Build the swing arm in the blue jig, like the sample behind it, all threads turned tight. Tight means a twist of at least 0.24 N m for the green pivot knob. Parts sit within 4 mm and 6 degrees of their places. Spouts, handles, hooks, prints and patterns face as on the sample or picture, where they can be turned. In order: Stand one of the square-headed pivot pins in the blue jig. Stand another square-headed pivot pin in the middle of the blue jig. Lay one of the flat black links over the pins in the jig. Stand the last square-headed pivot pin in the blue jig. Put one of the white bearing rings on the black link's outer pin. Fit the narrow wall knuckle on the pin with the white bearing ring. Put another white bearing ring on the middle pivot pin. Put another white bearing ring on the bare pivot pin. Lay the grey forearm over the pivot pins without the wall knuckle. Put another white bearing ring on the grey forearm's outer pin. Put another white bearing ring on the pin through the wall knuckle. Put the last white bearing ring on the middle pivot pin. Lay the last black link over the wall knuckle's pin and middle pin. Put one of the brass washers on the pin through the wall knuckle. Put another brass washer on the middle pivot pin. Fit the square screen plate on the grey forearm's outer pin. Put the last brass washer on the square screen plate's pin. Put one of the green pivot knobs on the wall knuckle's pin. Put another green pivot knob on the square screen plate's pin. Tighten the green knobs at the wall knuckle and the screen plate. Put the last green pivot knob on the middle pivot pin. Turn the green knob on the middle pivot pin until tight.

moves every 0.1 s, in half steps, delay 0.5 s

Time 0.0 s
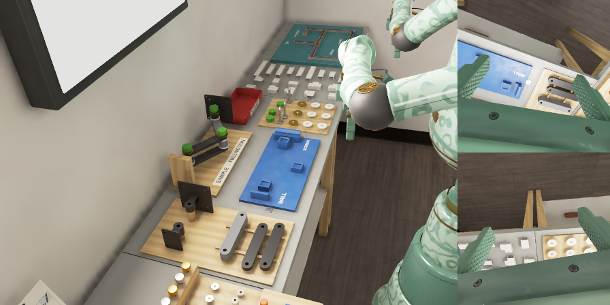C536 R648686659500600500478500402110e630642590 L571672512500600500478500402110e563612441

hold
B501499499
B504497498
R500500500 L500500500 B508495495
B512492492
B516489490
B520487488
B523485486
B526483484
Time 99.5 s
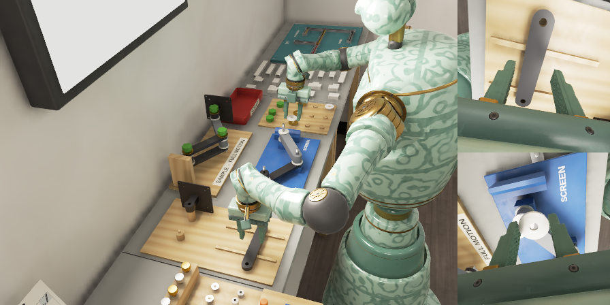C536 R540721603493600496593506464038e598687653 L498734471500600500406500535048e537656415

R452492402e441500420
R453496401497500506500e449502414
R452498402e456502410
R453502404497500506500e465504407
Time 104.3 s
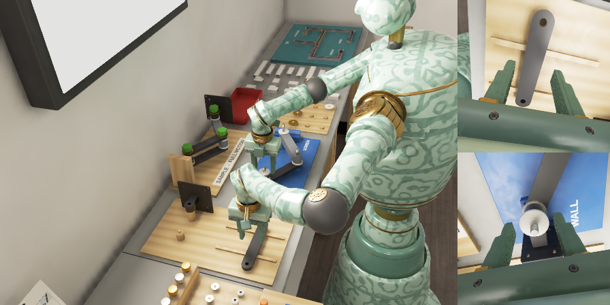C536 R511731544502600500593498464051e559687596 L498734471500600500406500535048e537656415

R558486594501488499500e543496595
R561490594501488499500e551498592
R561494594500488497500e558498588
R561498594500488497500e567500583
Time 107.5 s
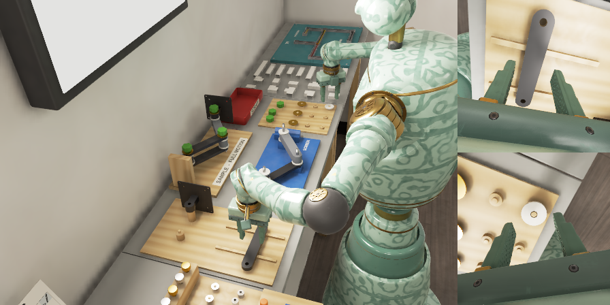C536 R589739668501600500598499522051e659682655 L498734471500600500406500535048e537656415

R500532500
R500522500e498522489
R500512500
hold
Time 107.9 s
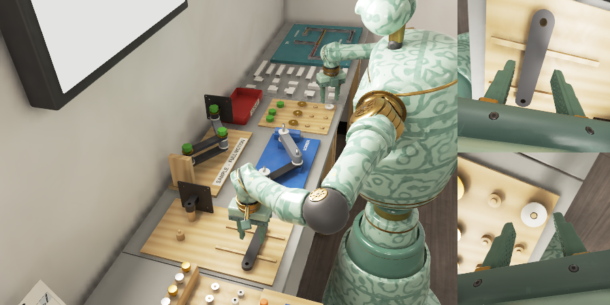C536 R589741668501600500598499522051e659683655 L498734471500600500406500535048e537656415

hold
R501498499500500500460
R501498499500500500460
R500498500500500500463
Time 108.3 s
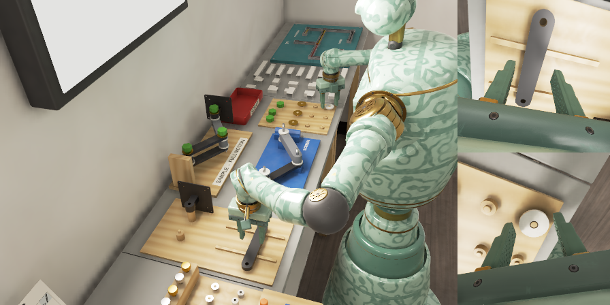C536 R589748668501600500598499522051e659688652 L498734471500600500406500535048e537656415

hold
R500500500
hold
hold
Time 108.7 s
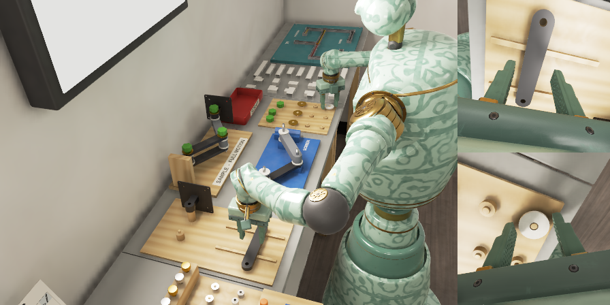C536 R589749668501600500598499522037e659689652 L498734471500600500406500535048e537656415

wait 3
R500488500 L500512500
R499476499 L501526499
R497464491499500499500 L501546499
R492460480 L499558499
R480452456496500498500 L500554500
R471450431e475474523 L500538500
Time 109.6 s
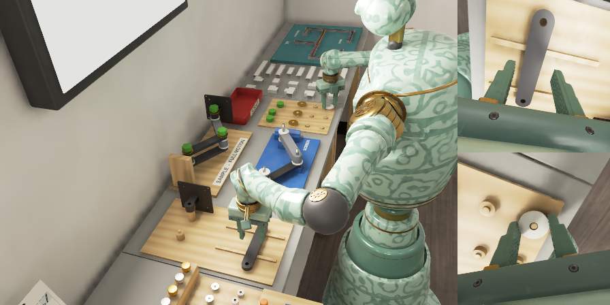C536 R589748668501600500598499522037e659688652 L498735471500600500406500535048e537656415

R464454413496500498500e461488520 L500518500
R460462405496500498500e449504515 L500504500499502501460
R458468403493500498500e437518512 L500500500500502500460
R455472400493500498500e428528508 L500500500500500500460
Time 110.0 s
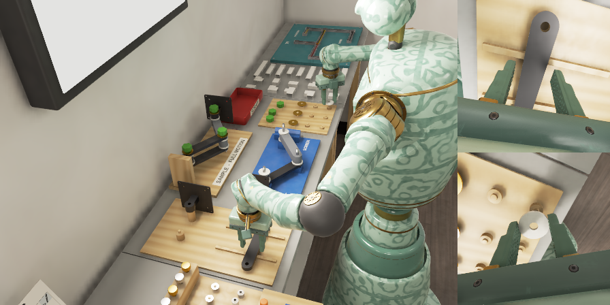C536 R588741665502600500598498522037e658684655 L497745470501600500406501535048e535659416

R453474398493500498500e418534500 L500500500500498500490
R453476398e411530496 L500500500500500500490
R456480398496500498500e405528493 L501500499500500500490
R456480398494500497500e400522490
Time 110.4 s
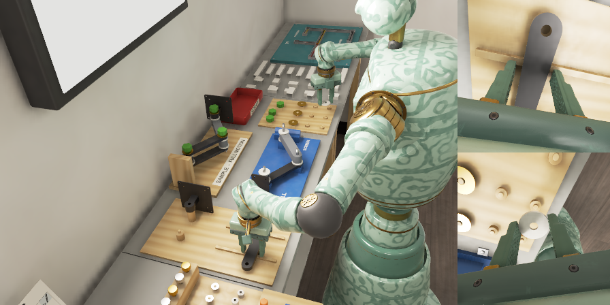C536 R580732647503600497598498522037e651680659 L498748470500600499407500536033e534661418

R455480400493500498500e396518483
R455482400494500500500e396512474
R456484398494500500500e396510469
R456484398496500498500e396506460
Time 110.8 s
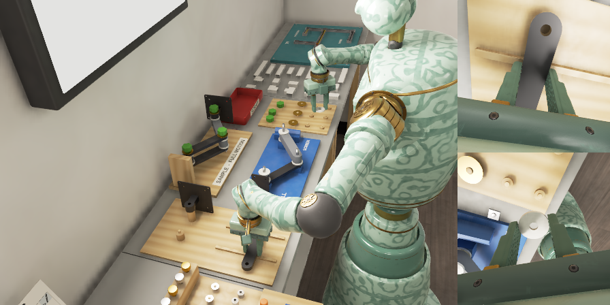C536 R571727626504600494598497521037e635686660 L497748470500600499407500536032e534661418

R456486398494500497500e400506452
R456486398493500498500e407504445
R456488398e411504438
R455488400494502500500e417502432
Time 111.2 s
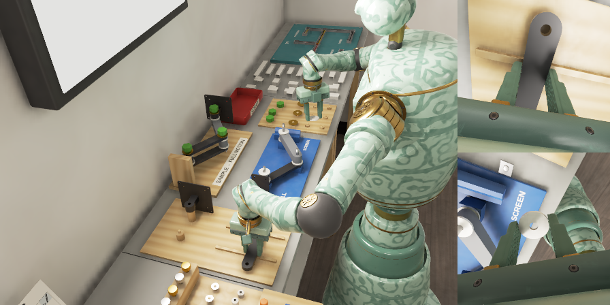C536 R561724606505599491598497522037e613690656 L498748470500600499406500535032e534661417

R459490407e430502431
R464492415494500500500e444504435
R474496437
R483498461
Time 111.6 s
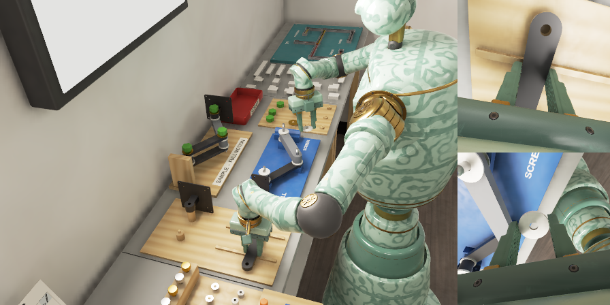C536 R552721585507599487597496522037e592691647 L498748470500600499406500535032e534661417

R492498483
R497498494497500500500
R500500500
hold
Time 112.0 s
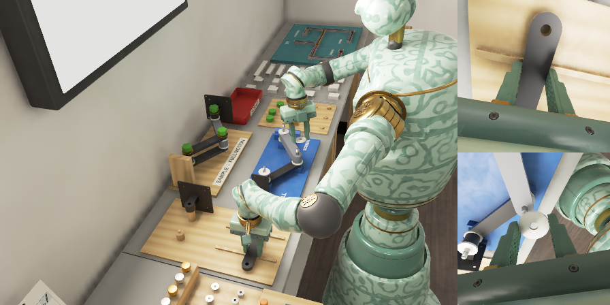C536 R544719566508599485597495522037e576690633 L498748470500600499406500535032e534661417

hold
hold
hold
R500508508
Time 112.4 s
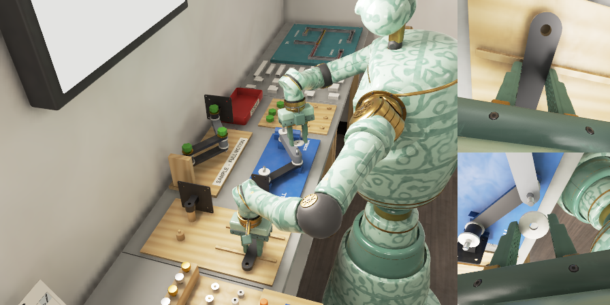C536 R542719563508598484597496522037e573691629 L498748470500600499406500535032e534661417

R498518516
R497526517501500499500
R500526511
R500522506
R500520503
R499518501e513522490
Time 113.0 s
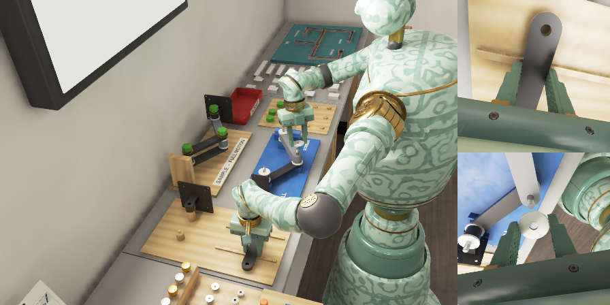C536 R542721564508598484597496522037e574691629 L498748470500600499406500535032e534661417

R499516501
R501514501
R500514503
R499514501
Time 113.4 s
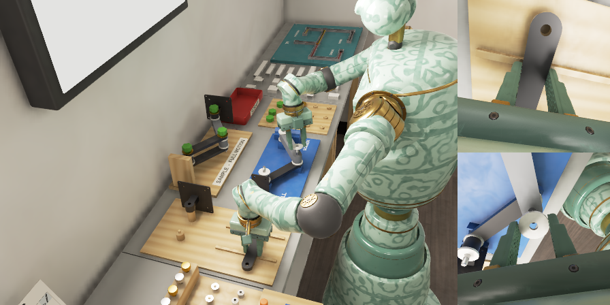C536 R542726566509598484597495522037e577695629 L498748470500600499406500535032e534661417

R500510500501500501500
R501510499510500505500
R501512499520500509500
R501512499522500512500
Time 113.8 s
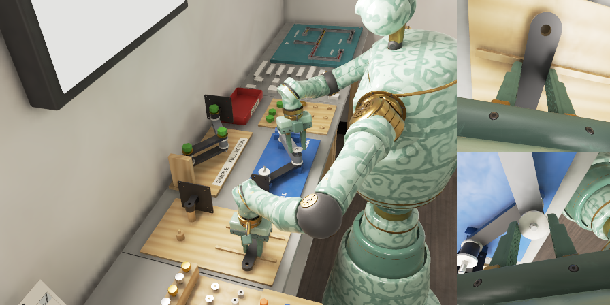C536 R542729566509598484597495522037e579698628 L498748470500600499406500535032e534661417

R501508499520500509500
R501504499
hold
R500500500500500500500
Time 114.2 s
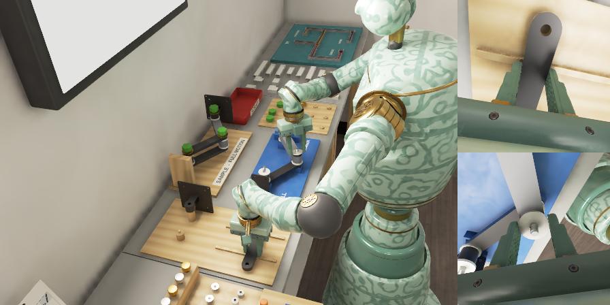C536 R541732566507599489598496522037e580700627 L498748470500600499406500535032e534661417

hold
R500500500500500500514 L501498501
L501488501
L501474501
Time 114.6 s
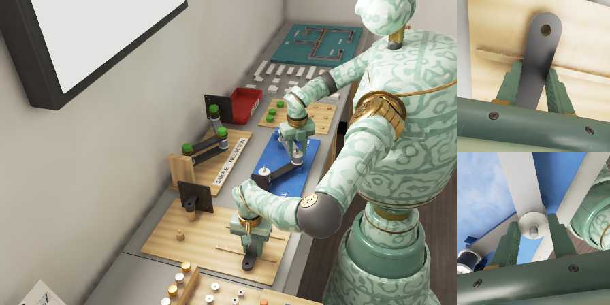C536 R542733566502600500598498522037e576697625 L498748470500600499406500535032e534661417

L501462504500504500500
R503498500 L505454511499506499500
R501488499 L515446536499512499500
R501478501500502500500 L524440563499518496500
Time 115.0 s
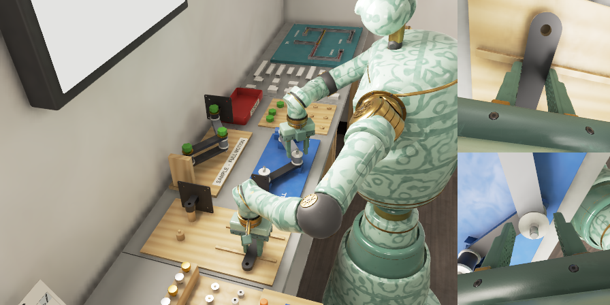C536 R541733566502600500598498522051e576697625 L498748470500600499406500535032e534661417

R501466507500506500500 L532444583499522496500
R501460516500514500500e487466521 L535452593497522497500
R502456531500520500500 L537460597497520497500
R503458550500526500500 L540466600499522496500
